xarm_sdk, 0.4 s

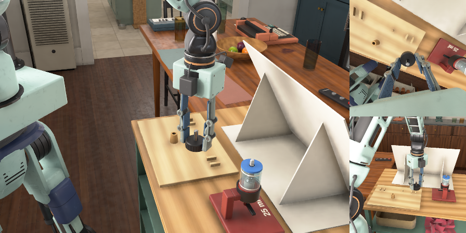R 465 199 107, 0 0 -100, 100 -8 0, 47. Base. Camera 770 -431 566, -43 75 -50, 87 50 1
arm.set_servo_cartesian([465.3, 199.3, 106.7, -180.0, 0.2, 85.1])
arm.set_gripper_position(289)
base.move(0.0, 0.0, 0.0)

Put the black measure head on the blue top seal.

arm.set_servo_cartesian([508.6, 177.8, 162.3, -179.8, -0.1, 113.8])
arm.set_gripper_position(254)
